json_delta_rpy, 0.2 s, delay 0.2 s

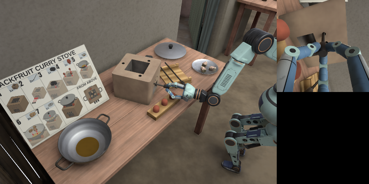R 553 406 108, 99 16 -1, 12 -69 71, 14, tips 0 -14 146, 12 7 146, -14 10 146. Base. Camera 252 1271 899, 37 -64 -68, -87 -50 0

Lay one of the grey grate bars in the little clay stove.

{"arm": {"position": {"x": 2.7, "y": 1.3, "z": 0.1}, "grip": 0.00}}
